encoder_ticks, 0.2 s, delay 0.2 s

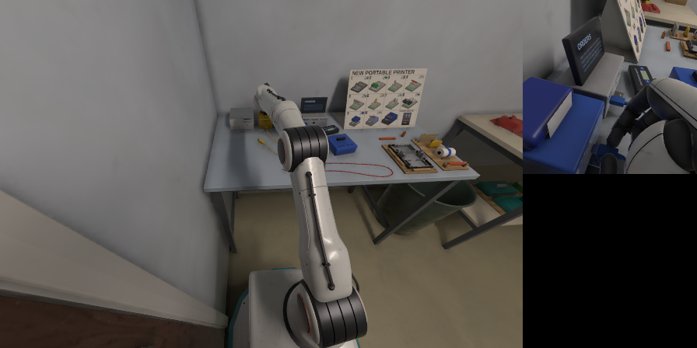R joints -8 45 58 -68 78 102, 872 -38 25, 45 -2 -89, -3 -100 1, 1, tips 23 51 155, 25 83 157, 10 64 89, -15 61 79, -32 59 72. Torso joints 346. Base. Camera 22 153 562, 68 -4 -73, -5 -100 0
1953,2564,2707,1272,2936,3213,1,23,51,155,25,83,157,10,64,89,-15,61,79,-32,59,72,346,0,0,2048

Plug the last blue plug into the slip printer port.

1957,2571,2695,1277,2938,3195,0,28,73,144,30,62,144,10,64,89,-15,61,79,-31,59,72,346,0,0,2048
